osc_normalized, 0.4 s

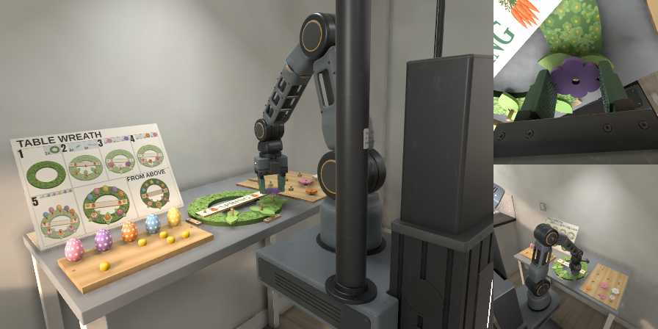R 384 -41 52, 0 0 -100, -41 -91 0, 52. Base. Camera -385 625 347, 78 -58 -21, -61 -79 -6

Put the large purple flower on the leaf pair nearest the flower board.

[-0.009, 0.010, -0.068, 0.000, 0.001, 0.022, 0.13, 0.000, 0.000, 0.000]
